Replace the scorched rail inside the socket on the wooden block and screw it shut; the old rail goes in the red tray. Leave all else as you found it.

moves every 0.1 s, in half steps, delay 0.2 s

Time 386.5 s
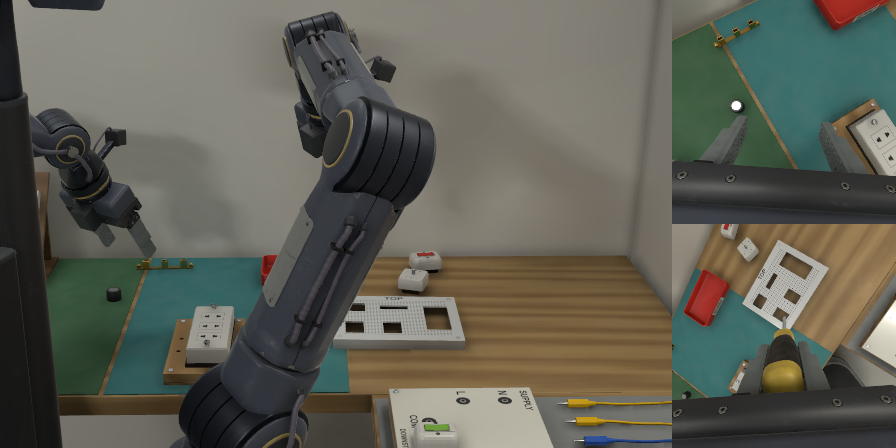C520 R505613590517592536557521420029e508571495 L421650624527587542585499447076e344575555

R543486481513518503500 L572516424496464501500e551512564
R520492491506508500500 L572516426498464500500e565514568
L572514424498464500500
L570514427500466500500
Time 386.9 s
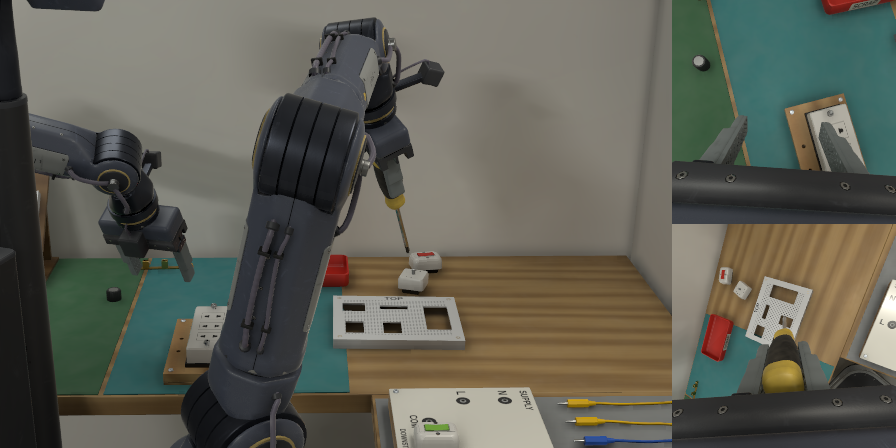C520 R517609584522587545541533415029e492567482 L436654608514588545596499472076e354575564

L560512435500468500500
L547510449500476500500
L531506466500484500500
L516502480
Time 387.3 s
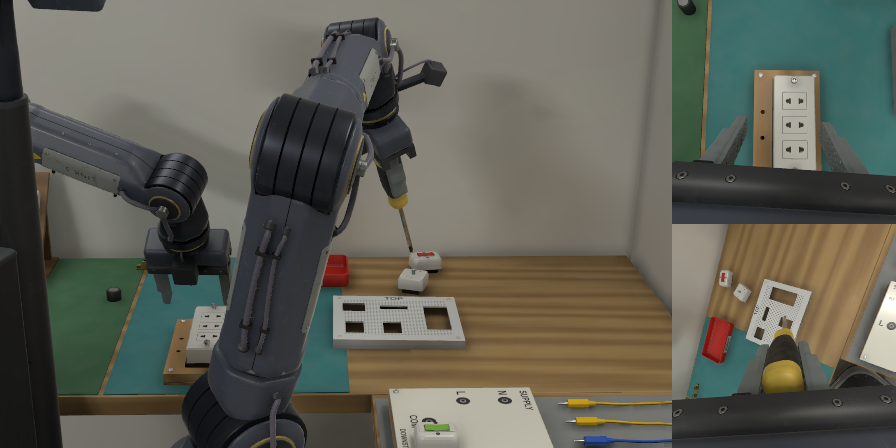C520 R518609584522587544541533415029e491567481 L450657593502588547600500497076e374578575

hold
hold
hold
hold
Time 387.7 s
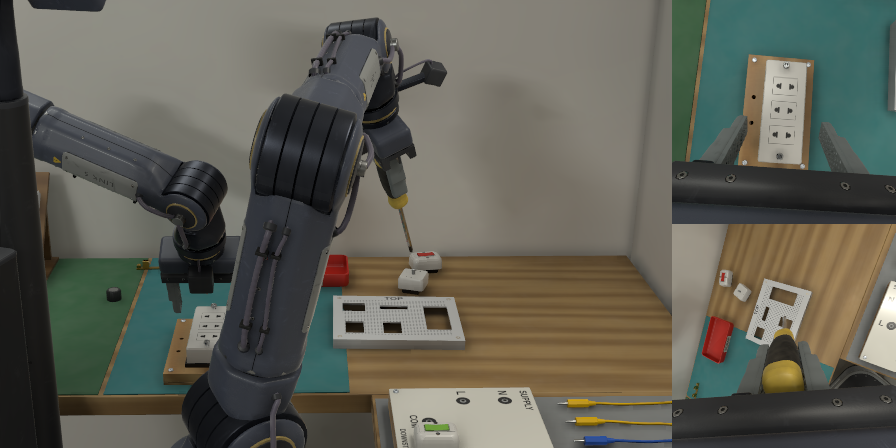C520 R518609584522587544541533415029e491567481 L453657590499588547600500502076e381579576

hold
R498500499 L498500500
R496500499 L496500501
hold
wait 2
